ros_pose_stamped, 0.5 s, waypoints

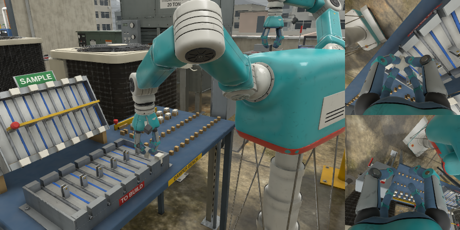R 269 -197 396, 1 0 -100, 0 100 0, 40, tips 0 -27 123, 26 0 123, 0 26 123, -26 0 123. L 185 522 118, 1 -1 -100, -36 93 -1, 20, tips 0 16 121, 15 0 121, 0 -18 122, -14 0 120. Base. Camera -448 859 488, 77 -54 -34, -57 -82 -1
right_pose: {position: {x: 0.2689, y: -0.1975, z: 0.3965}, orientation: {x: 0.001, y: 1.000, z: 0.002, w: 0.003}}
right_gripper: {position: 0.0397}
right_thumb: {thumb_x: 0.0000, thumb_y: -0.0267, thumb_z: 0.1231}
right_index: {index_x: 0.0264, index_y: 0.0000, index_z: 0.1230}
right_middle: {middle_x: 0.0000, middle_y: 0.0264, middle_z: 0.1229}
right_ring: {ring_x: -0.0264, ring_y: 0.0000, ring_z: 0.1229}
left_pose: {position: {x: 0.1851, y: 0.5219, z: 0.1176}, orientation: {x: -0.181, y: 0.983, z: -0.003, w: 0.005}}
left_gripper: {position: 0.0205}
left_thumb: {thumb_x: 0.0000, thumb_y: 0.0163, thumb_z: 0.1211}
left_index: {index_x: 0.0145, index_y: 0.0000, index_z: 0.1206}
left_middle: {middle_x: 0.0000, middle_y: -0.0175, middle_z: 0.1216}
left_ring: {ring_x: -0.0137, ring_y: 0.0000, ring_z: 0.1196}
base: {forward: 0.0000, left: 0.0000, turn_left: 0.000}

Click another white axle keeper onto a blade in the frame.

right_pose: {position: {x: 0.2700, y: -0.1973, z: 0.3962}, orientation: {x: 0.001, y: 1.000, z: 0.002, w: 0.002}}
right_gripper: {position: 0.0403}
right_thumb: {thumb_x: 0.0000, thumb_y: -0.0269, thumb_z: 0.1235}
right_index: {index_x: 0.0268, index_y: 0.0000, index_z: 0.1230}
right_middle: {middle_x: 0.0000, middle_y: 0.0268, middle_z: 0.1230}
right_ring: {ring_x: -0.0268, ring_y: 0.0000, ring_z: 0.1230}
left_pose: {position: {x: 0.1787, y: 0.5243, z: 0.1030}, orientation: {x: -0.181, y: 0.984, z: -0.003, w: 0.002}}
left_gripper: {position: 0.0056}
left_thumb: {thumb_x: 0.0000, thumb_y: -0.0167, thumb_z: 0.0912}
left_index: {index_x: -0.0265, index_y: 0.0000, index_z: 0.0781}
left_middle: {middle_x: 0.0000, middle_y: 0.0262, middle_z: 0.0732}
left_ring: {ring_x: 0.0248, ring_y: 0.0000, ring_z: 0.0811}
base: {forward: -0.0001, left: 0.0000, turn_left: 0.000}
